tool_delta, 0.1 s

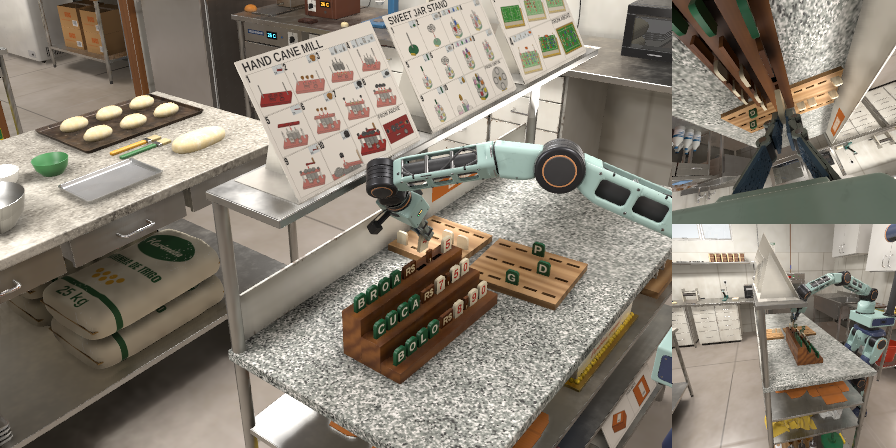R 180 823 1468, 39 76 52, -73 -10 68, 8. Base. Camera 1046, -2 48 88, 100 4 0

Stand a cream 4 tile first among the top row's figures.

R512500508500500500492
